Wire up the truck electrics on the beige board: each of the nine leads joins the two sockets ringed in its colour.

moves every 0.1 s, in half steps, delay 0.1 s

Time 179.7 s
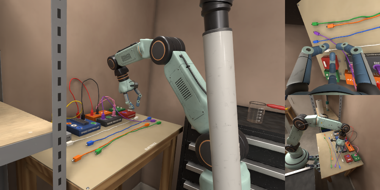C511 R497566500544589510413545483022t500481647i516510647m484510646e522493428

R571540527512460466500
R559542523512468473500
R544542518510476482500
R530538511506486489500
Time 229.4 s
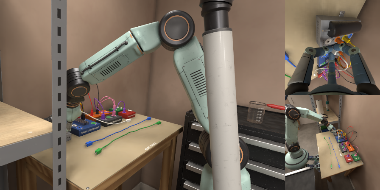C511 R426574434464577552456437563007t500492643i512505645m487504645e523481396

hold
R498504499494500511500t500501500
R497508500488500521500
R499508502486502520500
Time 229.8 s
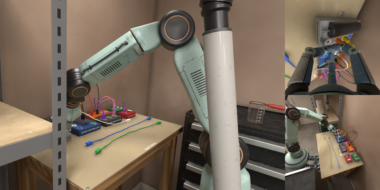C511 R426575434462577551458436565007t500491643i512505645m487505645e524481397

R500508500490502515500
R500510500495500509500
R500510500
R500510500
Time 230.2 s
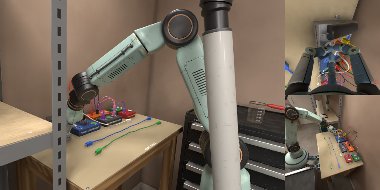C511 R425577434453576546466437569007t500491643i512505645m487505645e526480397

R500510500
R500508500i481496489
R500510500
R499512502
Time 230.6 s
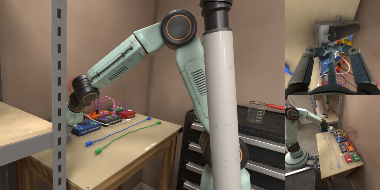C511 R425578434453575546466437569007t500492643i512505645m487505645e525480397

R499512502
R499510502t500499501
R499508502i480496490
hold
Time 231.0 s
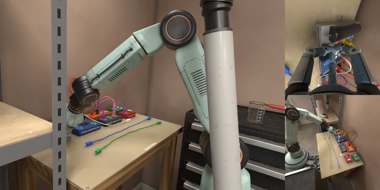C511 R425579434453575546466436569007t500492643i513506645m488507645e525481398

hold
R500504500i490498496m511497495
R500500500t500501500i499500500m501500500
R500500500t500498500i502501500m498501500
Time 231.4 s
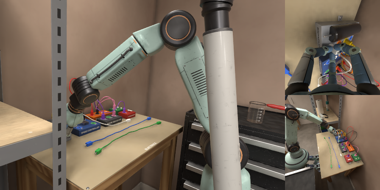C511 R425579434453575546466436569008t500492643i513506645m488507645e525481398

Rt500496500i503502500m497502500
hold
hold
Rt500497501
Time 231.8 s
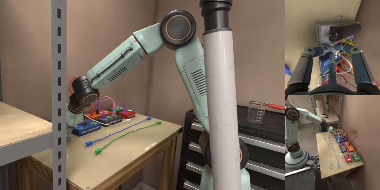C511 R425579434453575546466437569015t500489643i516507645m485508645e525481398

R500496500498500499500t500495502i501501501m499501501
R500486503490500490500t500494503i501502501m498502501
R499472507481498479500t500495502
R496470507472496472500t500496501
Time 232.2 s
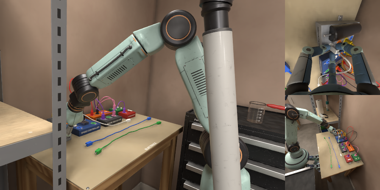C511 R425578434455578543464440571020t500484645i517508646m484509646e525480398

R492476509464494462500
R488484508457492457500t500504500i496498500m503498500
R486490507458492460500t500504500
R491494505465494467500t500509500i496498500m508495500
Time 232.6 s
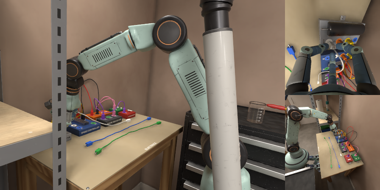C511 R425573436477595520449471581023t500481646i517509646m483510646e519485402

R497498503480496481500t500504500i496498500m504498500
Rt500504500i496498500m504498500
Rt500502500i496498500m503498500
Rt500505498i494497497m507496497
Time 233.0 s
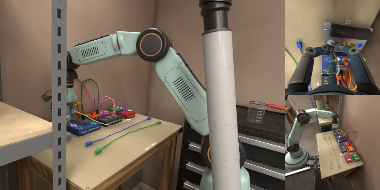C511 R424572436492600502444494582009t500488646i511506647m489506646e510492407

Rt500500501i499500500m501499500
Rt500505498i493496496m507496496
R501500498t500503499i494497497m506497497
R503502497t500499501i500500501m500501501
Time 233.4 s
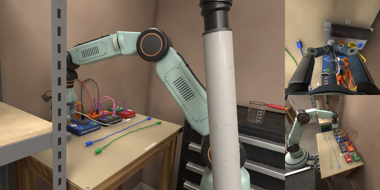C511 R424572436492600503444493582004t500491646i509505646m491505646e510492407

R501504496i500501501
R501506496
R501512498i500501501
R500518500m499501501
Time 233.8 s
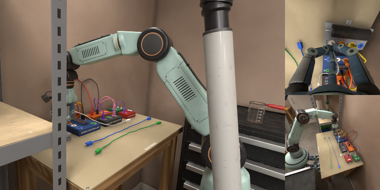C511 R424572435492600503444493582005t500490647i509505646m491505646e510492406

R499522502m499501501
R497526500i498501500
R497526500
R498528499
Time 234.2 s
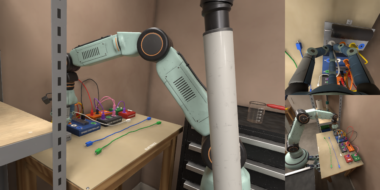C511 R424574436491600503444492582005t500490647i510505647m491505646e510492407

R498520499
R500510497m499502502
R500502497
R500496497t500491500i506506500m492506502
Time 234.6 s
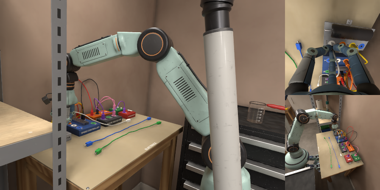C511 R425574436492600503444493582005t500490647i509505647m491505646e510492406

R500494500i508507500m490507502
R499494502i508505500m492505501
Ri504501500m497501499
Rm501499499
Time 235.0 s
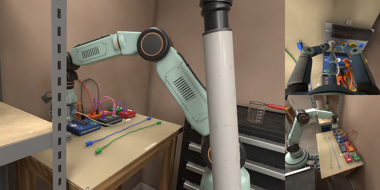C511 R424573435492600503444493582023t500482647i515511647m483511648e510492406

hold
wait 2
R500494500
R501486498
R507472495
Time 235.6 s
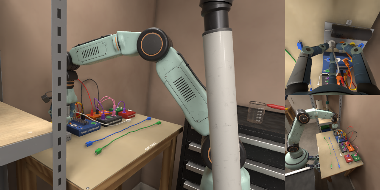C511 R424572435492600503444493582023t500481647i517510647m483510647e510492406

R515456491500498500500
R530440501497490497500
R542436519492482494500
R553452551489472488500
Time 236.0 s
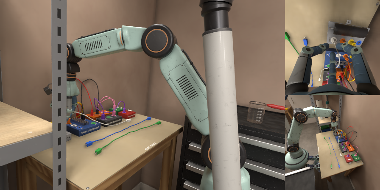C511 R428563435493600502441494581023t500481647i517510647m483510647e514489405

R559478577489462486500
R559496589488456483500
R559504589488454480500
R556508587489454478500
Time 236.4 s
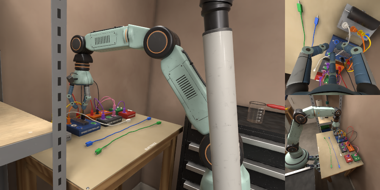C511 R441556449503600493422507562023t500481647i517510647m483510647e515490412

R554512586491452477500
R554514586495450475500
R553516584495450475500
R552518581497452475500
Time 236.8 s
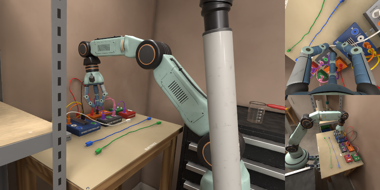C511 R454558468523597490408525530023t500481647i517510647m483510647e510500423

R554520583502452476500
R554522583505450475500
R554524583505452475500
R553534580505456478500
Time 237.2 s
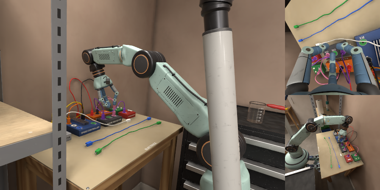C511 R466562486542591501409542495023t500481647i517510647m483510647e507508430

R553542574507460482500
R543548555509468486500
R532552539507474488500
R522548523505484494500
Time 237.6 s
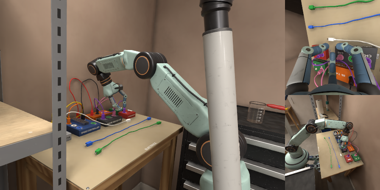C511 R478572503552584519422555471022t500481647i517510647m484510647e509507433

R513538513503492497500m499500500
R506524505m498501500
hold
R500508500
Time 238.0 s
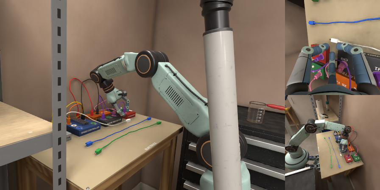C511 R481577506552582523425557467021t500481647i517510647m485507646e510507432

Rm498503501
Rm498504501
Rm498504501
Rm498504501
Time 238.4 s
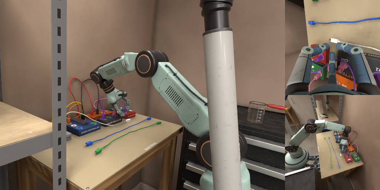C511 R481578506552582523425557467022t500481647i517510647m484508646e510507433

Rm498504501
Rm499504501
R500506500m499504501
R510512500
R522520502500502497500
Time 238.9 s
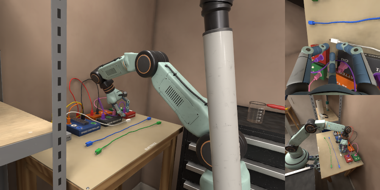C511 R481578506552582523425557467023t500481647i517510647m483510647e510507433

R526526503
R526528503500502497500m501502500
R520528501498502499500
R513528500498502499500m502500500
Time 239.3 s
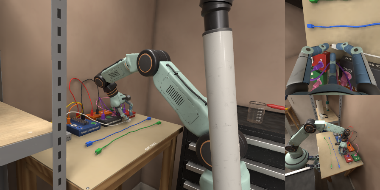C511 R487583507553582522425558468025t500481647i517510647m482512647e511506433

R507524501
R503518500t500505500i495497500m505497500
R501512498m505496500
R500510500t500501499i499499499m501499499
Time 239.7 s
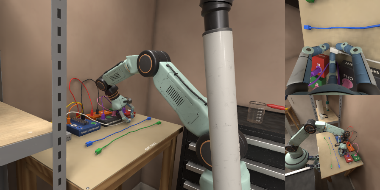C511 R488587507553582522425558468019t500483647i515508647m484508647e511506434

Rt500505498i493497497m507497497
Rt500510496i487495494m513495494
Rt500515493i481491490m519491490
R498504499t500514493i481491489m520491489
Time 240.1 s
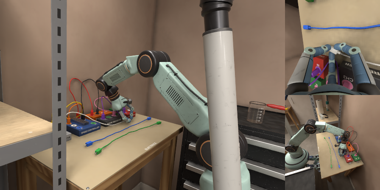C511 R488587507553582522425558468011t500488645i513505646m486505646e511506434

hold
hold
R498500499t500510495
R497494497
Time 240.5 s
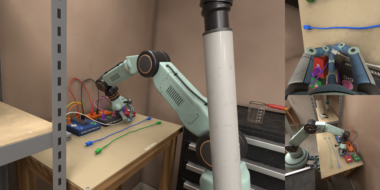C511 R488587507554582522425558468008t500491644i511504645m486504646e511506434

R494476492500502500500
R484456485499506504500
R470450470497514513500
R459454456492526522500
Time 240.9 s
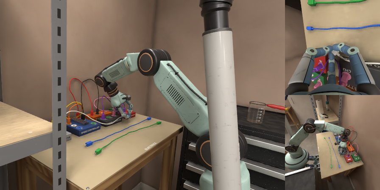C511 R486581505552583520422556470006t500493644i510502644m486504646e512505433

R449462445490534531500
R443470440491538536500
R444480439494542539500
R444486439497544542500
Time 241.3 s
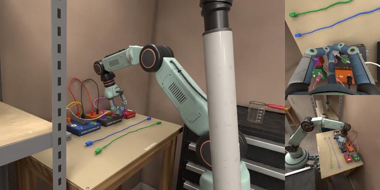C511 R473573491530595502405531494006t500493644i510502644m486504646e515499429

R447490441501544542500
R448492440504544542500
R448494440507544542500
R448496440510544542500
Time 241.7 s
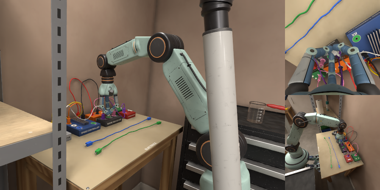C511 R462572479504600500403504522006t500493643i510502644m486504646e520492422

R450496441514544540500
R448498440518544538500
R447500439521542535500
R445500437522540533500
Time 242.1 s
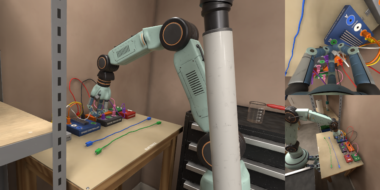C511 R450571467478596516418473551006t500493643i510502644m486504646e529482410

R445500437524538530500
R444502439523536526500
R444510454521532522500
R449522477520528519500
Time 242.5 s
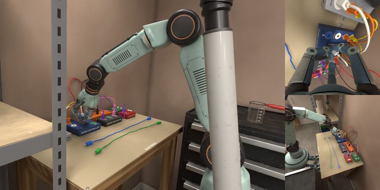C511 R437571454466585540443448563006t500493643i510502644m486504646e532478402

R459522500514520514500
R471516520506510508500
R484508523
R493504515
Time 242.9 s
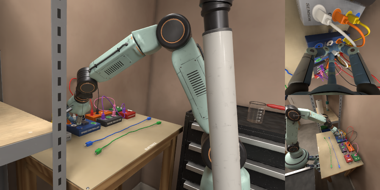C511 R429575455465578551455438564006t500493643i510502644m486504646e524482402

R498502506
hold
hold
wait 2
R502504501505502512500
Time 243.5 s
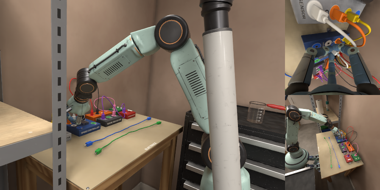C511 R428576456465578551455438564006t500493643i510502644m486504646e523483402

R503508500509502523500
R504510495506500518500
R501512496
R498512499
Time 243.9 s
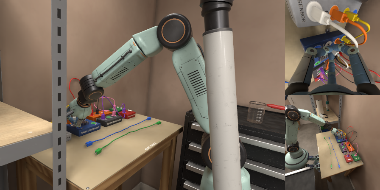C511 R429577456457571555463430562006t500493643i510502644m486504646e524482402

R499510502
R500508500
R500510500
R499510502
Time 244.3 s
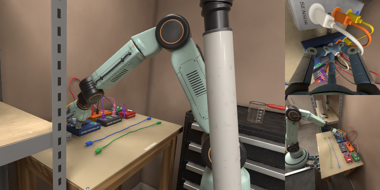C511 R429579456457571555463430561006t500493643i510502644m486505646e523482402

R497510503
R497510503
hold
hold
R499504502500500500500i484494491
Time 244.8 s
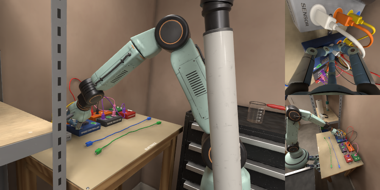C511 R428580456456571555463430561005t500494643i510503644m486505646e522483402

R500500500t500502498i489497494m515494492
Rt500493502i499503500m504500498
Rt500487503i506507502m497505500
Rt500486504i507508503m496506501
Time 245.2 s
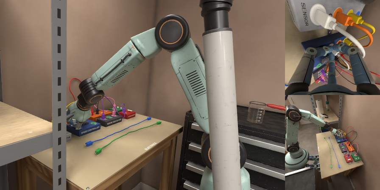C511 R429579456456571555463430561009t500491644i512503645m486506646e523483402

Ri507508502m496505501
R500502500t500488504
R500500500498500499500t500487504m499501500
R502490504489500491500t500486505
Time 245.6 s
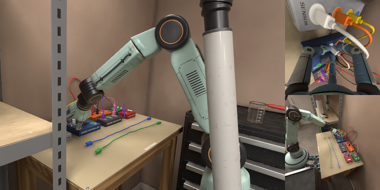C511 R428579456456571555463430561022t500487644i519511647m482511647e523482402

R501480506480500484500t500485505m500499500
R499474507474500481500t500488504
R495476509466498475500
R492480509457498467500t500504499i499500500
